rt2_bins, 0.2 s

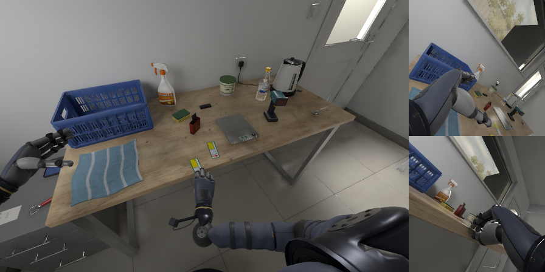R 479 -158 3, 80 -33 -49, 46 -19 87, 2, tips 15 39 125, 24 56 126, 6 56 126, -10 40 66, -22 39 59. L 563 216 251, 12 -99 -10, -97 -9 -21, 96, tips 15 12 123, 21 -106 124, 4 -106 125, -13 -107 122, -28 -104 102. Camera 126 -31 590, 67 -28 -69, -38 -92 0

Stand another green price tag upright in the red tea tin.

0 129 127 135 128 128 128 255 128 132 126 128 125 127 127 126 127 128 128 127 128 128 126 128 128 128 128 128 128 0 128 128 128 128 128 128 128 128 128 128 128 128 128 128 128
